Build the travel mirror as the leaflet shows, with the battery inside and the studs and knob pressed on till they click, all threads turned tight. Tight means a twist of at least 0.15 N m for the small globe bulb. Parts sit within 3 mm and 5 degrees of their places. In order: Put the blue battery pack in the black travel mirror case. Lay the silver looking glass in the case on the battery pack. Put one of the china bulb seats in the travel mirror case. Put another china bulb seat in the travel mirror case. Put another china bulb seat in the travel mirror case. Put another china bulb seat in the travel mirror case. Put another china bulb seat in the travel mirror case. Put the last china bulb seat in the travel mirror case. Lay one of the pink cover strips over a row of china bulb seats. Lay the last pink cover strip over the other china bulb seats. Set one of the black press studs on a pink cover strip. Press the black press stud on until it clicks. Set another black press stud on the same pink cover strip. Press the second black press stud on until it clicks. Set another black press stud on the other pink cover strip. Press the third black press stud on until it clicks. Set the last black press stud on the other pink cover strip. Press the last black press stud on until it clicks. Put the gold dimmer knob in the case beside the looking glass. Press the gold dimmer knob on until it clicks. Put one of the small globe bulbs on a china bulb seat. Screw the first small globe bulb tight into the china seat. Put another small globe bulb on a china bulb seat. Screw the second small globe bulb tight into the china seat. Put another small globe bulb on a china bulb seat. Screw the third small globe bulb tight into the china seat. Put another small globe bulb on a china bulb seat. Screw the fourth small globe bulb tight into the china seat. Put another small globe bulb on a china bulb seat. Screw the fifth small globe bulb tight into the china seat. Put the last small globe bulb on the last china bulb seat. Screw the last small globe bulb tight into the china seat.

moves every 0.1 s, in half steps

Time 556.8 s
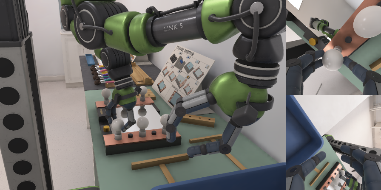C522 R520556338437577512425436514031t500476645i512523646m488523646e478514391 L482602435481597517572525435037t500527645i512473646m488473646e432520505

hold
hold
hold
L498498501500494500500t500490498i500508498m500508498
L499498503500488500500t500497499i500503499m500503499
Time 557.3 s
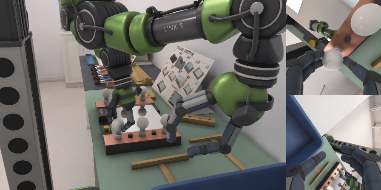C522 R520557338437577512425436514031t500476645i512523646m488523646e478514391 L482602435481597517570525434037t500528645i512473646m488473646e432520505

L499498503500476500500t500501500i500499500m500499500
L497498504500462500500t500502500i500498500m500498500
L497498504500436500500t500503500i500497500m500497500
L498500505500412500500i500497500m500497500
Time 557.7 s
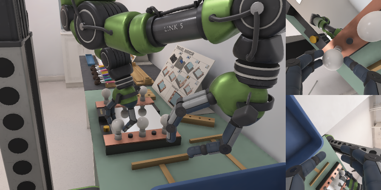C522 R520557338437577512425436514031t500476645i512523646m488523646e478514391 L482602435478597513582526450042t500530645i512471646m488471646e432520505

L499500507500390500500t500502500m500498500
L499500507500376500500
L498498505502368499500i500499500
L498498505502364499500t500501500
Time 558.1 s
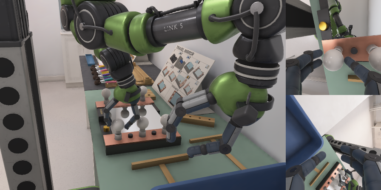C522 R520557338437577512425436514031t500476645i512523646m488523646e478514391 L482602436474596498596526504046t500532645i512469646m488469646e432519505

L496498505502364499500
L496500505502364499500
L496500505502364499500
L496500505500364500500
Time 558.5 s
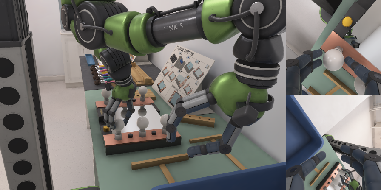C522 R520557338437577512425436514031t500476645i512523646m488523646e478514391 L482602436485597479556526578047t500533645i512469646m488469646e433519503

L495498503501366502500
L492498502501366502500
L494498501501366502500
L494500501501366502500
